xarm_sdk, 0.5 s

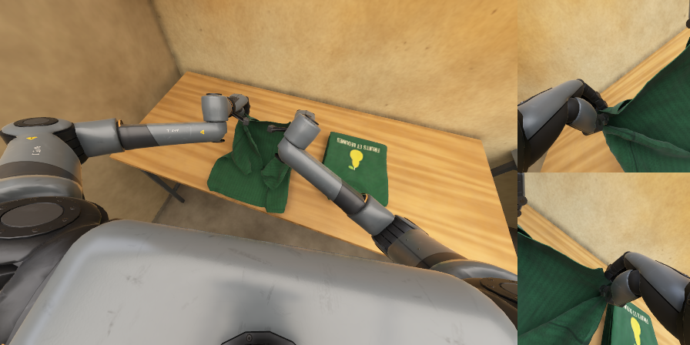R 582 -65 222, 23 -4 -97, 96 -18 23, 0, tips 16 50 119, 25 58 124, 6 59 125, -13 52 121. L 628 153 220, 23 -4 -97, -96 17 -24, 0, tips 16 -47 120, 25 -59 124, 6 -58 124, -13 -53 121. Base. Head 9 62. Camera 114 10 733, 46 7 -88, 16 -99 0
right.set_servo_cartesian([582.4, -65.0, 222.0, 166.7, -0.3, 79.6])
right.set_gripper_position(0)
right.move_thumb(15.7, 49.5, 119.1)
right.move_index(24.5, 58.2, 124.0)
right.move_middle(5.6, 58.6, 124.8)
right.move_ring(-13.0, 52.5, 121.1)
left.set_servo_cartesian([627.9, 152.5, 219.7, -166.4, 0.0, -100.3])
left.set_gripper_position(0)
left.move_thumb(16.3, -46.8, 120.1)
left.move_index(24.6, -58.8, 124.3)
left.move_middle(5.6, -58.0, 123.9)
left.move_ring(-13.1, -53.1, 121.1)
base.move(0.0, 0.0, 0.0)
head.move(8.9, 62.0)

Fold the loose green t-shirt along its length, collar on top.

right.set_servo_cartesian([639.5, -77.7, 212.7, 171.4, -0.3, 79.6])
right.move_thumb(22.0, 73.8, 104.0)
right.move_index(22.5, 37.1, 114.0)
right.move_middle(5.6, 45.5, 118.6)
right.move_ring(-13.2, 52.8, 121.1)
left.set_servo_cartesian([683.8, 139.3, 211.8, -171.0, 0.2, -100.4])
left.move_thumb(22.4, -74.3, 103.9)
left.move_index(22.5, -36.4, 114.1)
left.move_middle(5.6, -47.5, 119.1)
left.move_ring(-13.2, -53.0, 121.1)
